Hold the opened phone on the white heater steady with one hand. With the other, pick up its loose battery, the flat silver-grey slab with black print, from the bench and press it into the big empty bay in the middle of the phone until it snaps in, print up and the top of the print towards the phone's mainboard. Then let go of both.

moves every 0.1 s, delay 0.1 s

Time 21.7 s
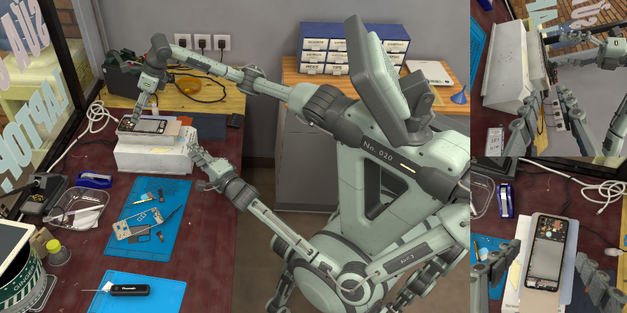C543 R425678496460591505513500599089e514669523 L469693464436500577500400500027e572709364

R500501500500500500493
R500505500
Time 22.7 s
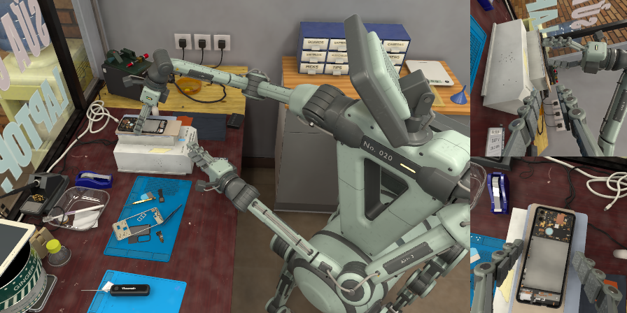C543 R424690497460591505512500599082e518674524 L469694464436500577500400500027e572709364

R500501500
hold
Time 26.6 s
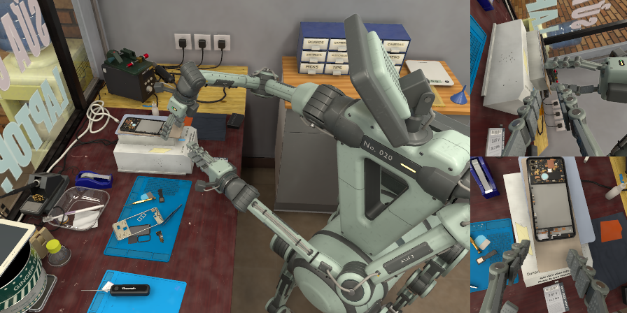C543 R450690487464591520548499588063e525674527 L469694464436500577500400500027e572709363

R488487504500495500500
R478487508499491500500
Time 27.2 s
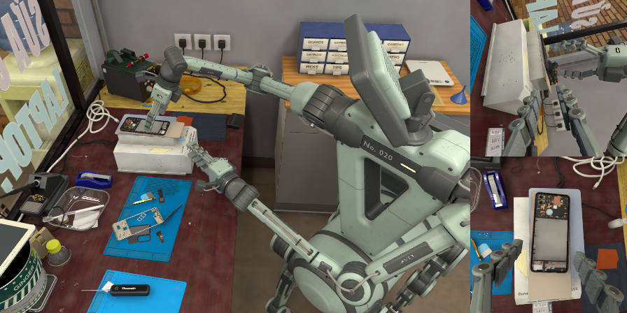C543 R435684493462592512529500596084e520670526 L469694464436500577500400500027e572709363

R479506507500491501500
R488511504500495501500
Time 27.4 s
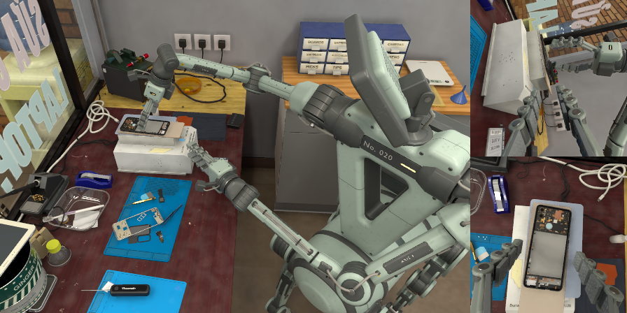C543 R429684495461592508520500598084e519669526 L469694464436500577500400500027e572709363

R495513502
R498511501
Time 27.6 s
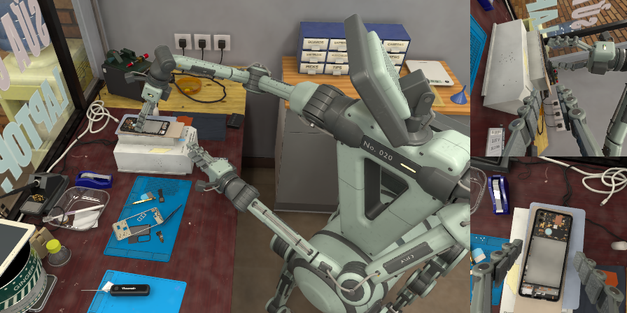C543 R427687496460592507517500598084e519669526 L469694464436500577500400500027e572709363

hold
hold
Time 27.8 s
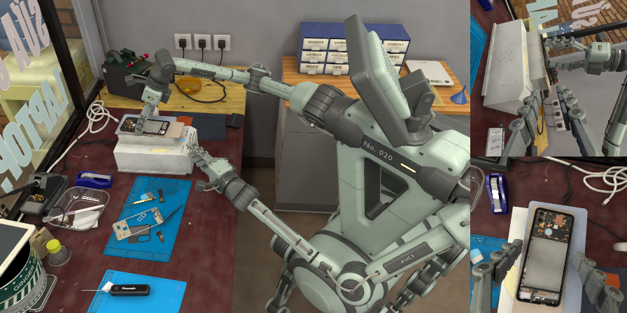C543 R426689496460591507517500598084e519670526 L469694464436500577500400500027e572709363

R500500500
hold
R500500500500500500478
hold
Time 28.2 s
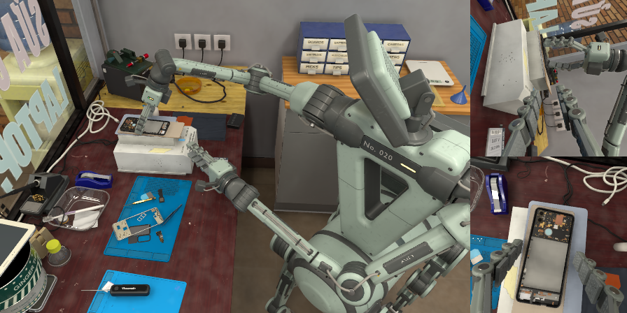C543 R426689496460591507518500598084e520670526 L469694464436500577500400500027e572709363

hold
hold
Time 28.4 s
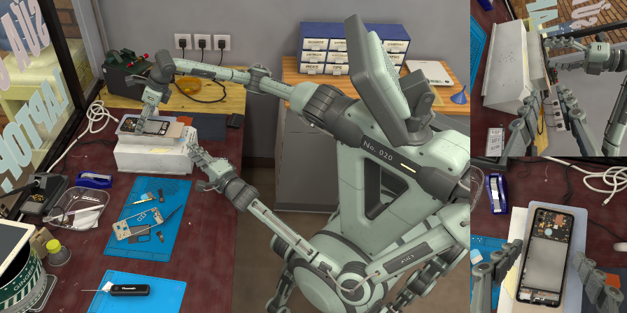C543 R426689496460591507518500598084e520670526 L469694464436500577500400500027e572709363

hold
hold
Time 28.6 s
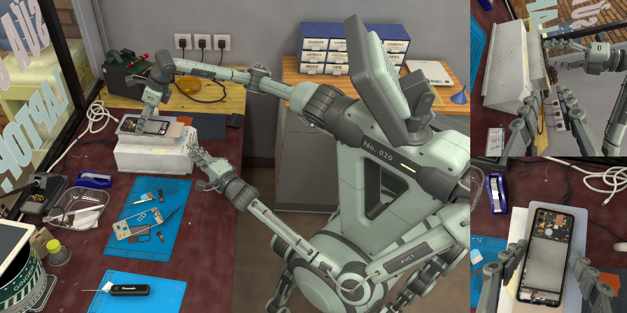C543 R426689496460591507518500598070e520670526 L469694464436500577500400500027e572709363

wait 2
R500500500500500500490
R502496499
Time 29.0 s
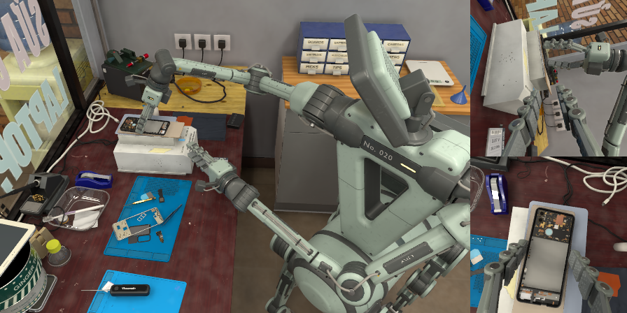C543 R426689496460591507518500598069e520670526 L469694464436500577500400500027e572709363

R505492498500502500500
R514492494500506500500
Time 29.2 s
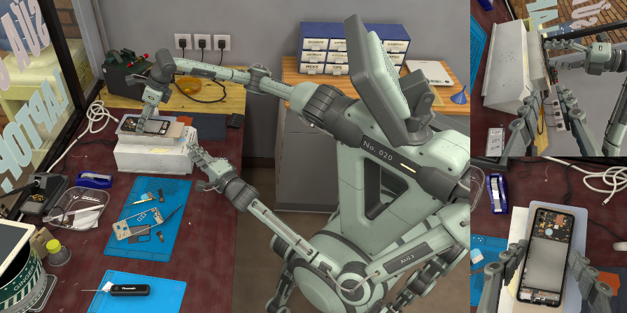C543 R427688496460591507518500598069e520670526 L468694464436500577500400500027e572709363

R523495490500509500500e505501502
R529498488500511500500
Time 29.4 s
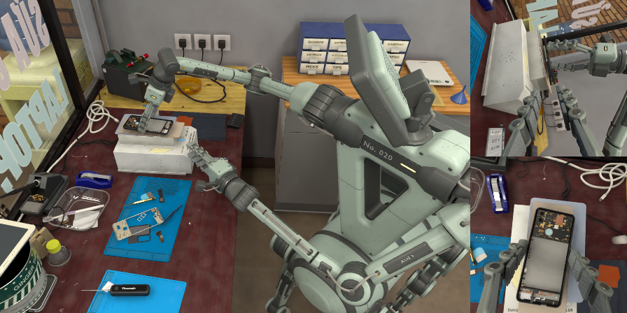C543 R431687494460591509524500597069e520670526 L469694464436500577500400500027e572709363

R531500488500512499500
R531500487500513499500
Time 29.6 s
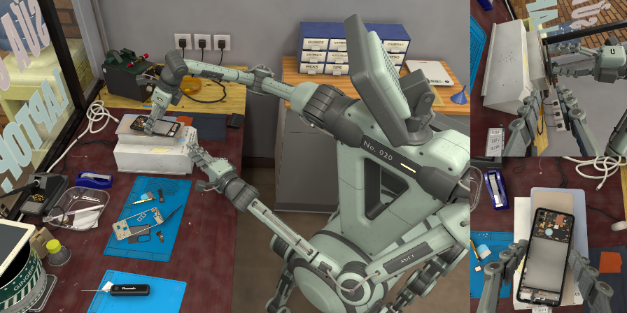C543 R437686491461591513532500595069e522671527 L469694464436500577500400500027e572709363

R529500488499512499500
R522503491499509499500
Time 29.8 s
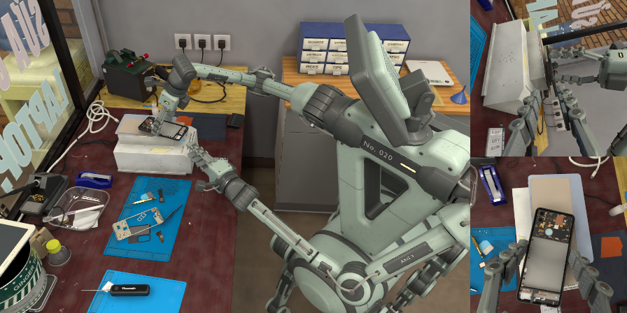C543 R444686488462591517541500591069e523672527 L469694464436500577500400500027e572709363

R513506495500505499500
R506507497
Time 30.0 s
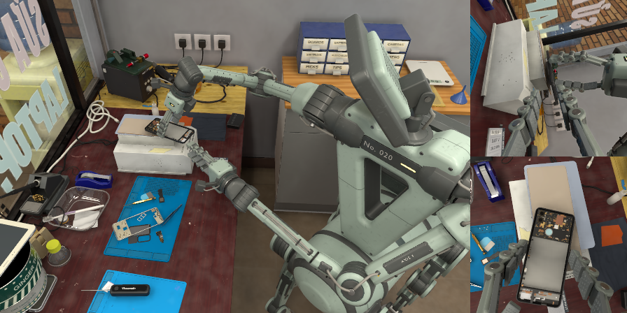C543 R448687487463591518546501589069e524673527 L469694464436500577500400500027e572709363

R503507499500501500500
hold
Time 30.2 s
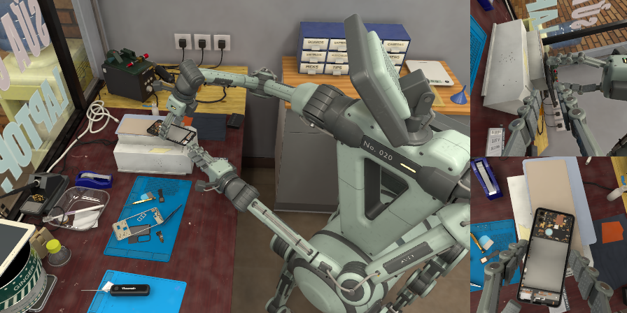C543 R449689486464591519547500588069e524674527 L469694464436500577500400500027e572709363

R500501500
hold
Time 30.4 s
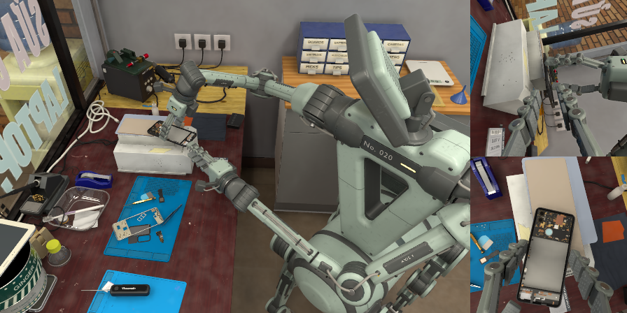C543 R449689486464591519547500588069e525674527 L469694464436500577500400500027e572709363

hold
Le496496494
Le490489486
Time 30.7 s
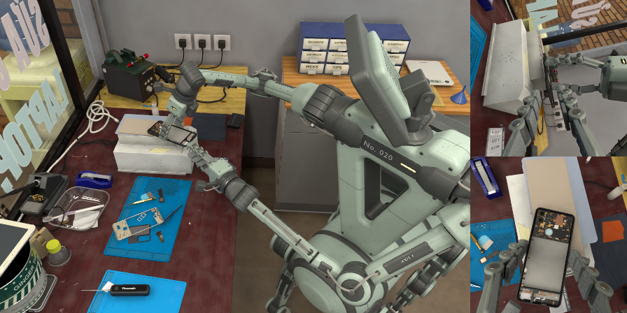C543 R449689486464591519547500588069e525674527 L469694464436500577500400500027e572709363

Le487484482
L500500500e488483484
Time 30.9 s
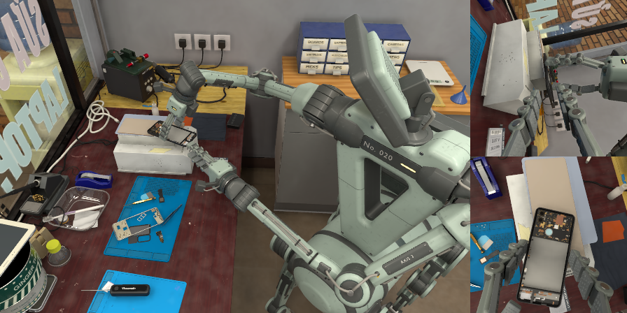C543 R449689486464591519547500588069e525674527 L469694464436500577500400500027e570707361

Le490485487
Le492488490
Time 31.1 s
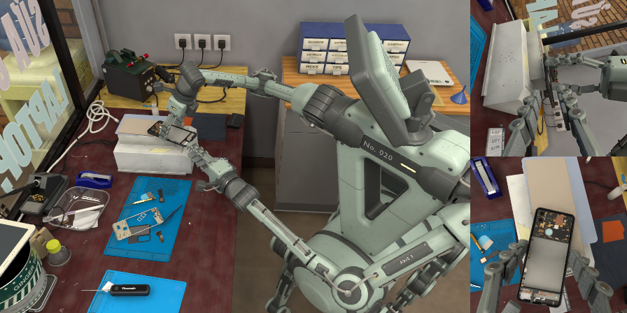C543 R449689486464591519547500588069e525674527 L469694464436500577500400500027e568703357

L499500500e493491494
L497500503e494493499
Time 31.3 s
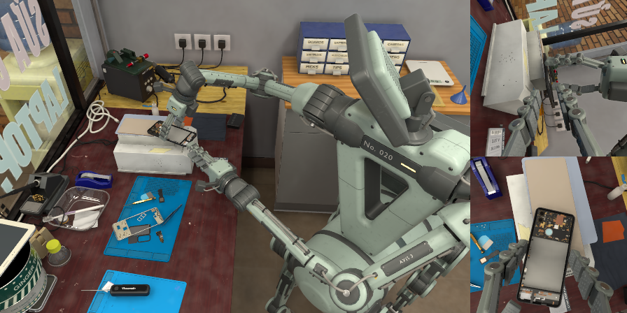C543 R449689486464591519547500588069e525674527 L469694464436500577500400500027e566701355

L495500507e493494505
L493500510e492493509
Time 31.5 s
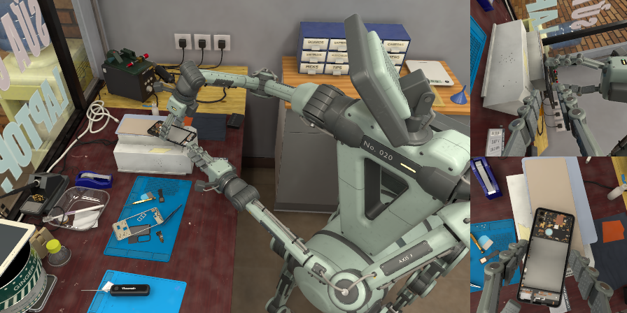C543 R449689486464591519547500588069e525674527 L468694464436500577500400500027e565699355

L491499511
L492499509
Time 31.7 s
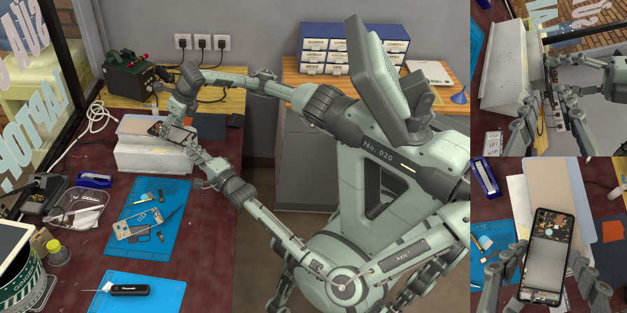C543 R449689486464591519547500588069e525674527 L466694467436500577500400500027e563698356

L494500507
hold
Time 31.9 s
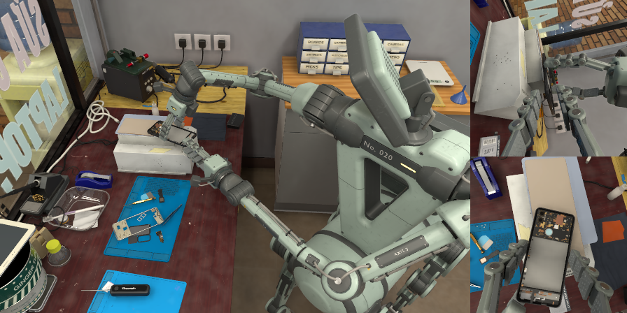C543 R449689486464591519547500588069e525674527 L465693469436500577500400500027e561696359

L499500502
hold
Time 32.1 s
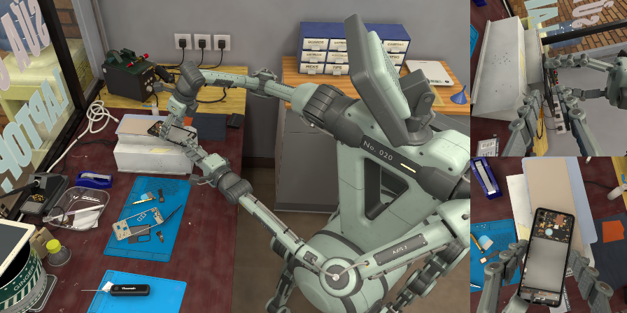C543 R449689486464591519547500588069e525674527 L464694470436500577500400500027e560695359

L500500500500500500473
hold
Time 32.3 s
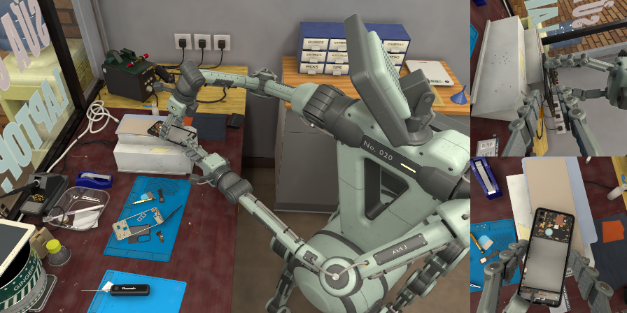C543 R449689486464591519547500588069e525674527 L464694470436500577500400500027e560695360

hold
hold
hold
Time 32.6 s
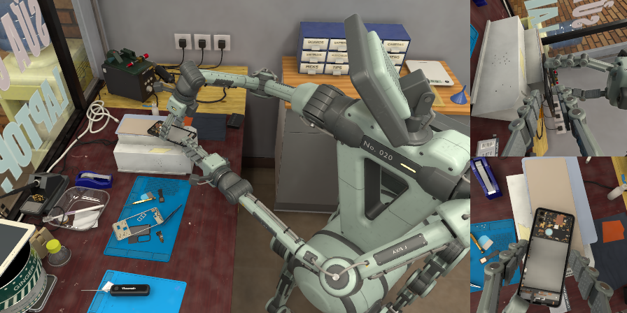C543 R449689486464591519547500588069e525674527 L464694470436500577500400500027e560695360

hold
hold
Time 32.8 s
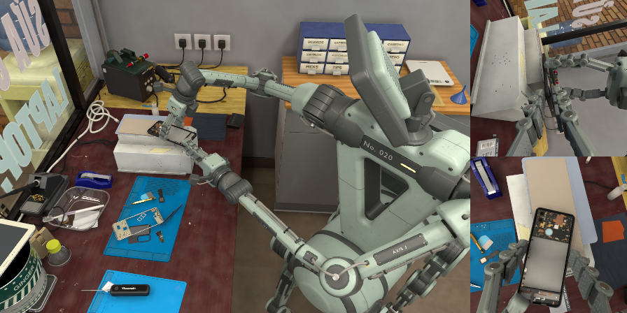C543 R449689486464591519547500588069e525674527 L464694470436500577500400500007e560695360

hold
hold
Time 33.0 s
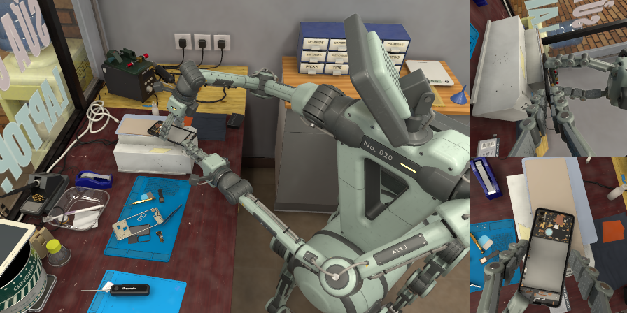C543 R449689486464591519547500588069e525674527 L464694470436500577500400500006e560695360

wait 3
L500499500
hold
L500498500
hold
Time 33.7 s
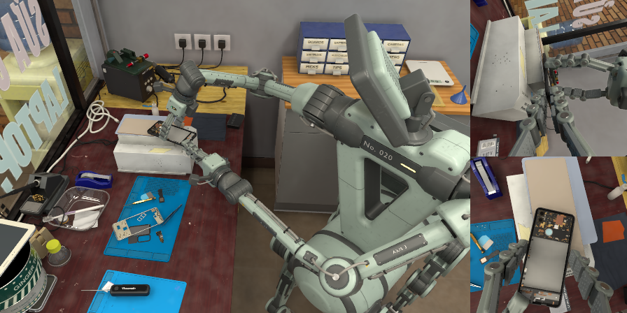C543 R449689486464591519547500588069e525674527 L464694470436500577500400500006e560695360

R500501500500500500500
R500501500500500500511 L500499500500500501500
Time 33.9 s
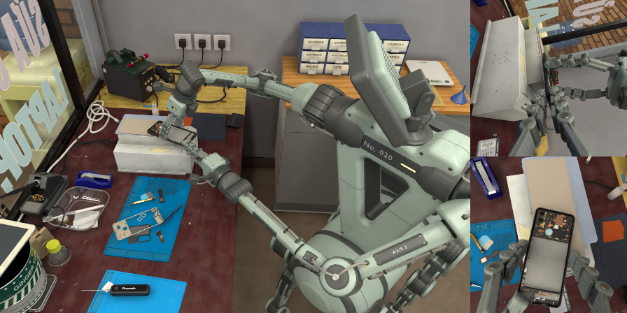C543 R449689486464591519548501588069e525674527 L464693470436501577499400500006e560695359

hold
hold
hold
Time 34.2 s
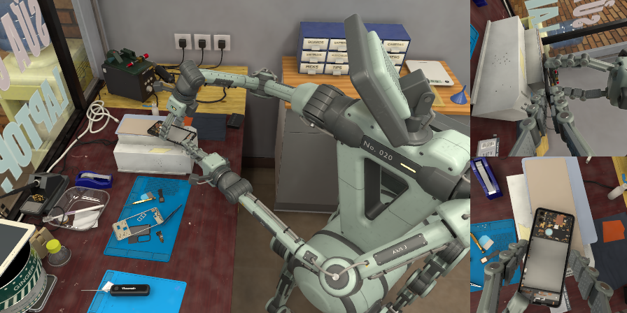C543 R449689486464591519548501588069e525674527 L464693470436501577500400500006e560694359

hold
hold
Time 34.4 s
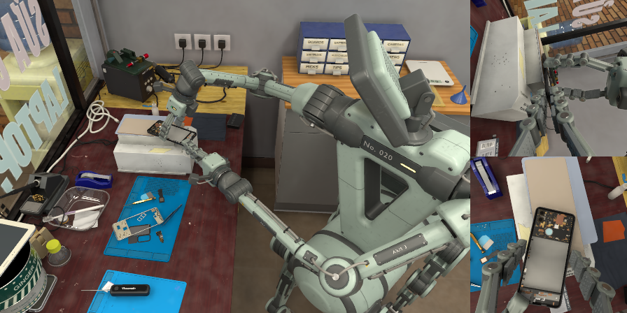C543 R449689486464591519548501588077e525674527 L464693470436500577500400500006e560695359

R500500500
R500496500e500496502
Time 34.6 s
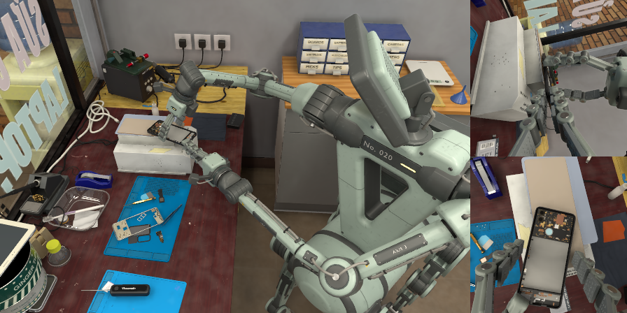C543 R449689486464591519548501588080e525674527 L464693470436500577500400500006e560695360

R501491500e499492503
R507485500500497499500e500490504
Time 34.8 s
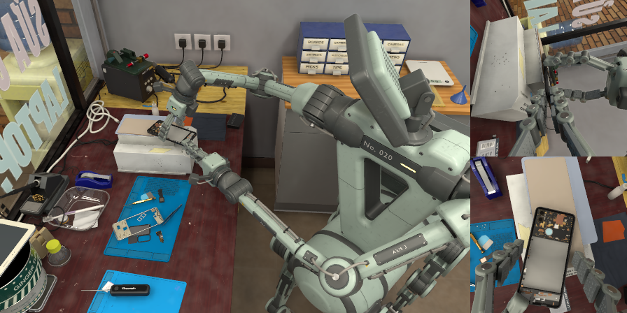C543 R449689486464591519548500588081e525673527 L464693470436500577500400500006e560695360

R516481502500494499500e506497504
R529483503500490498500e515504505
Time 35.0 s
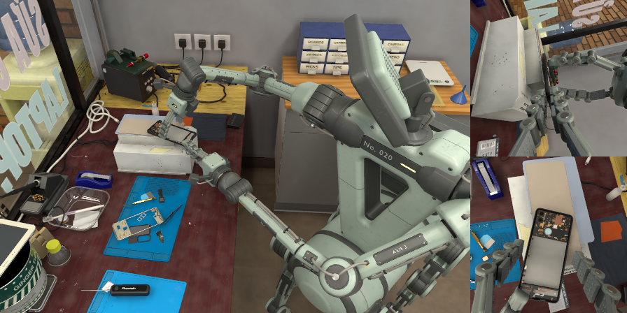C543 R450687486464591519547501588080e525671528 L464693470436500577500400500006e560695359

R541490504499486497494e529507509
R547498505499484496500e540508511
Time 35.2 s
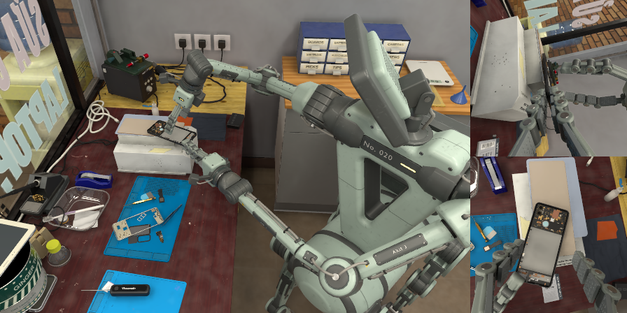C543 R457682487464592515539500592080e528672529 L464693470436500577500400500006e560694359

R550503505499483496500e545510508
R545513503499484496500e547515504
